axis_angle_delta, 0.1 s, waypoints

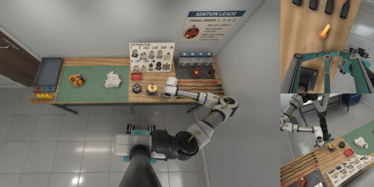R 451 -210 821, 0 0 -100, -98 20 0, 15, tips 0 -13 200, 12 7 200, -13 7 200. Base. Camera 39 -5 1923, 36 3 -93, 6 -100 0

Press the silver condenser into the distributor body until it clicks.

position: 0.0 0.0 0.0; rotation: -0.03 -1.00 -0.07 0.9; gripper: 0.0; thumb: 0.0 0.7 -0.3; index: -0.9 -0.6 -0.4; middle: 0.8 -0.5 -0.3
base: 0.0 0.0 0.0
